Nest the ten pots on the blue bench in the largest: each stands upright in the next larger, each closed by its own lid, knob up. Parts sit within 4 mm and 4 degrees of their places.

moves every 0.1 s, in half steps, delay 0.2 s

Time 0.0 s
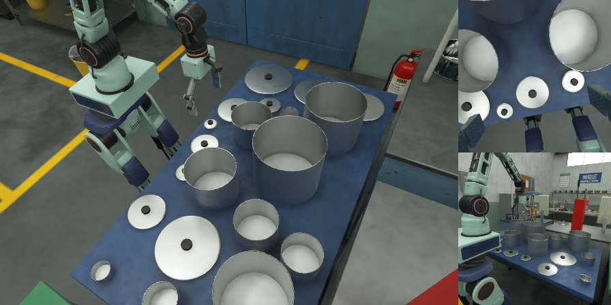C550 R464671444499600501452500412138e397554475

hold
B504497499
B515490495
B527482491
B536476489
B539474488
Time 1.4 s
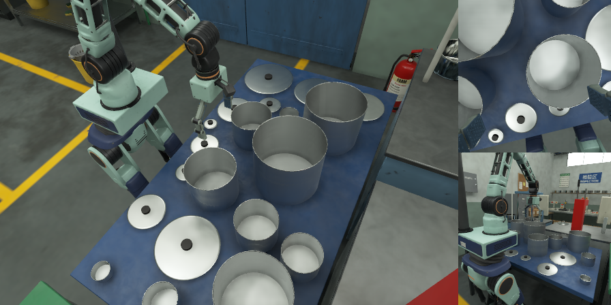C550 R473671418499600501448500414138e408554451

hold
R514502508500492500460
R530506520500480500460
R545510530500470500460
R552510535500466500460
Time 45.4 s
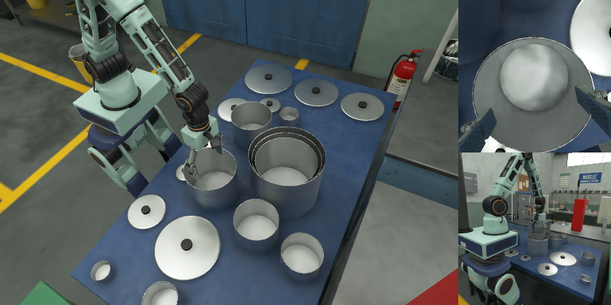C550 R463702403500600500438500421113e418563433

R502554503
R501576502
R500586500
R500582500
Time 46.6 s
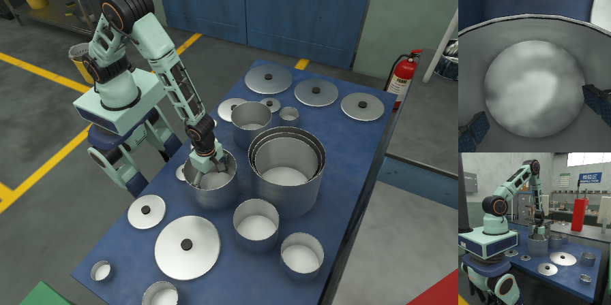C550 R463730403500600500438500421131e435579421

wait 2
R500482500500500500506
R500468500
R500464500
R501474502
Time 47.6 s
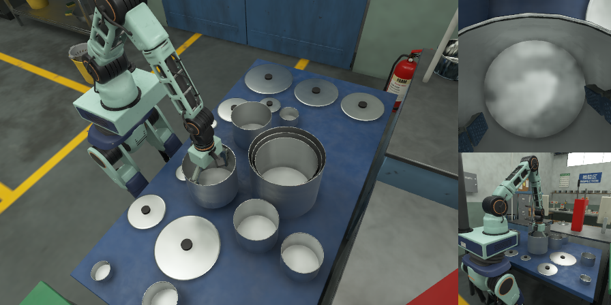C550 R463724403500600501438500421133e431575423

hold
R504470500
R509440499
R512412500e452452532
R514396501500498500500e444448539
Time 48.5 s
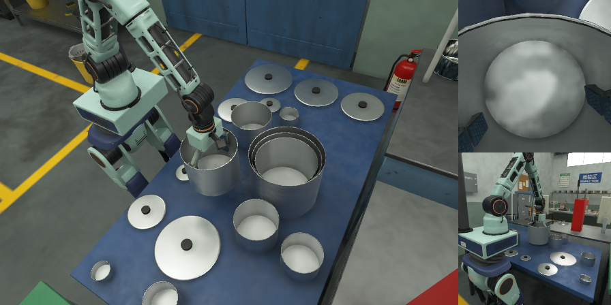C550 R467701403500600500439500421133e419563432

R536402498500496500500
R559420498500492500500
R586450497500490500500
R604476496500490500500
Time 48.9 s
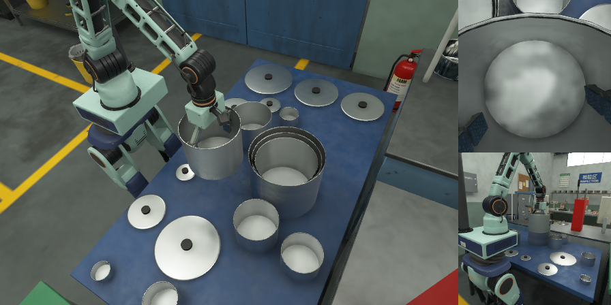C550 R473676403500600500441500419133e412557441

R613490495499488498500
R611492496499488498500
R609492497499488498500
R611494496499488498500
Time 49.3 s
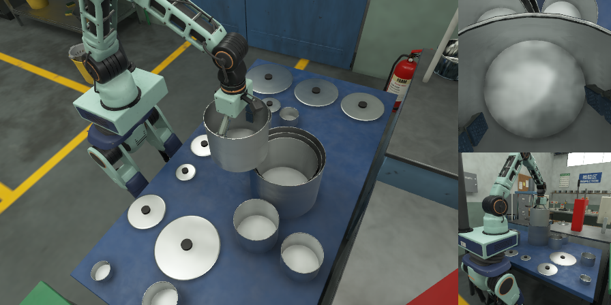C550 R496671402499600500448500414133e426566434

R605498495499488498500
R595504496498490497500
R569514495498494497500
R539522496498496497500
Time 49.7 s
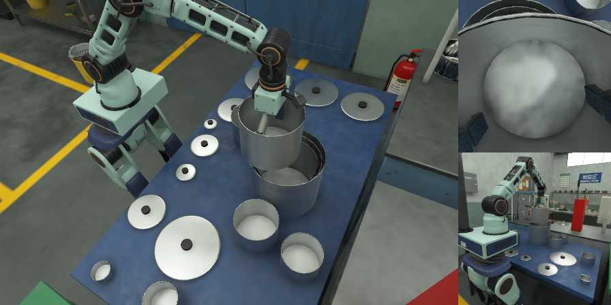C550 R516670401498600501455500410133e439576431

R517514497
hold
hold
hold
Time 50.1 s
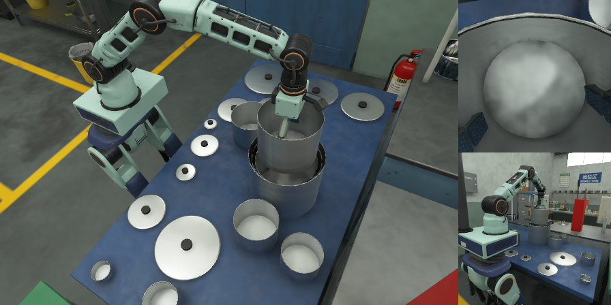C550 R527675400499600500459499409133e447585430

hold
hold
R497518499502500499500
R497544499
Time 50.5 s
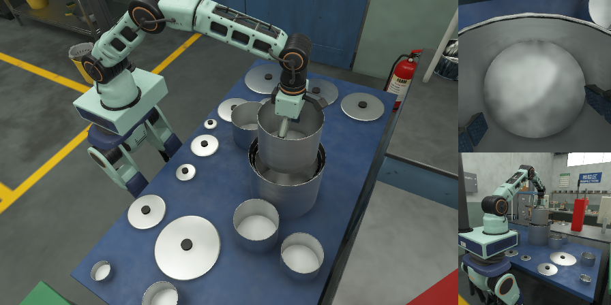C550 R527674400499600499459499409133e447584430

R497562499503500501500
R500564500
R497568499
R500568500
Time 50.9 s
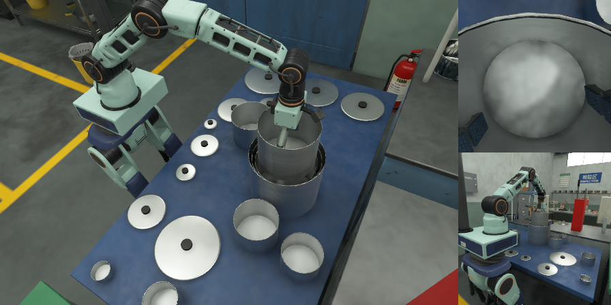C550 R527687400499600501459501409133e449588427

R498568501
R500566500
R500566500
R500568500
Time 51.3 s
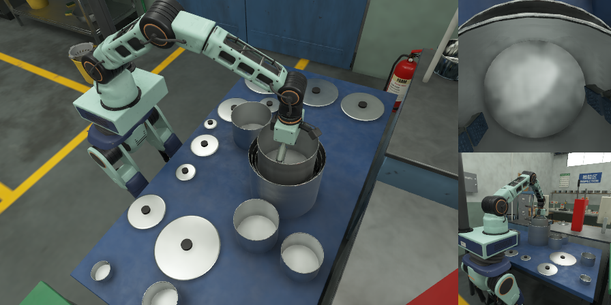C550 R527703400500600501459501409133e453594426

R498570501
R499566498
R500560500
R500552500
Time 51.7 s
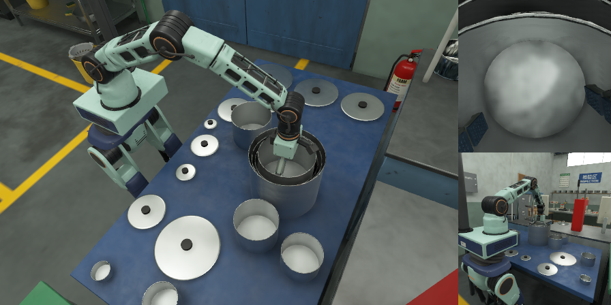C550 R527717400499600501459501409133e456600424

R500536500
R500520500
R500506500
hold
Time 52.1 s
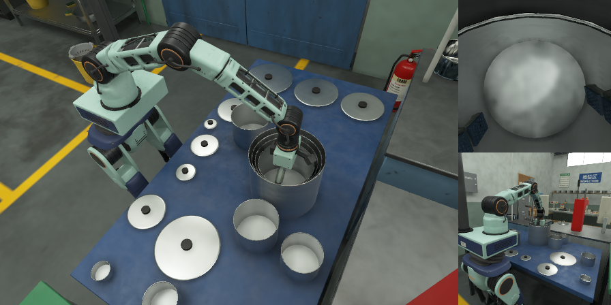C550 R527727400500600501459501409133e459608423

hold
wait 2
R498502501502500499490
R498502501502500499490
R498502501500500500490
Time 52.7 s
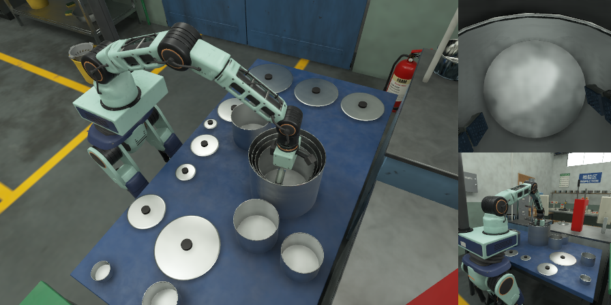C550 R527727400500600501459500409133e459608423

R500500500500500500492
hold
hold
hold
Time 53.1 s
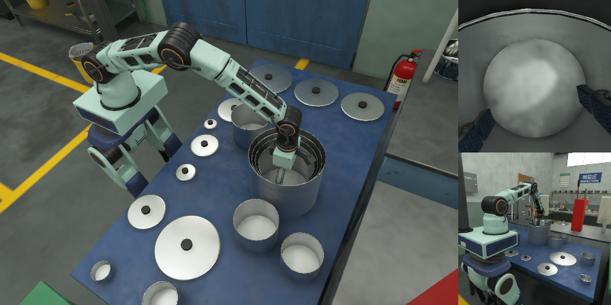C550 R526728400500600501459501409118e459608423

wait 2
R500476500
R500448500
R500420500e477456500
R500406500e473450502
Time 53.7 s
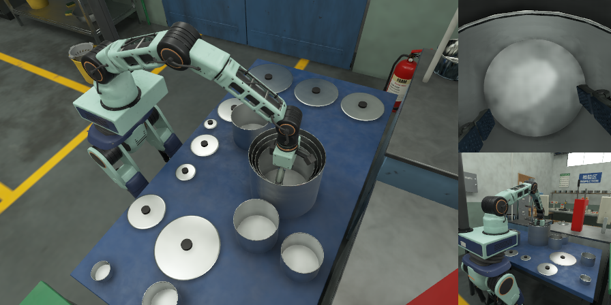C550 R527724400500600501459501409118e457604424

R499398498
R499396503
R499396503
R498400508501498502476
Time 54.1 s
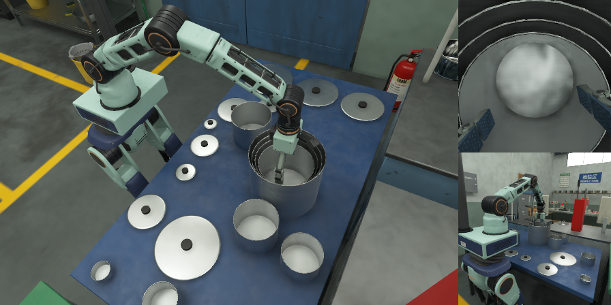C550 R526706400500600501459501409118e453595424

R487422530501494502500
R479446556500490500500
R472476579500486500500
R468496592500482500500
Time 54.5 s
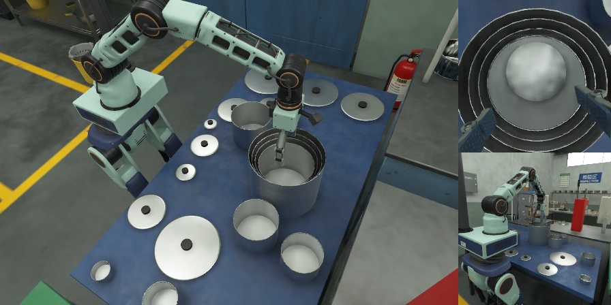C550 R525684405500600501462501408102e445582430

R465506599501480502500
R465506599501480502500
R465508599500482500500
R465512596500482500500
